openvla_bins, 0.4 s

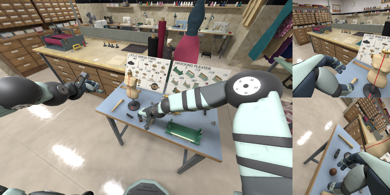R -19 142 612, 0 71 70, -72 -49 49, 41, tips 13 12 104, 20 66 105, 5 67 105, -8 34 55. L -228 -42 475, 54 18 83, 65 54 -54, 35, tips 12 -16 104, 20 -63 105, 5 -64 105, -9 -34 55. Base. Head 5 44. Camera 620, 0 -71 -70

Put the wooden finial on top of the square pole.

123 133 131 128 116 116 133 128 128 128 128 128 128 128 128 128 128 128 128 128 128 128 128 128 128 111 128 128 128 128 128 128 128 128 128 128 128 128 128 128 128 128 128
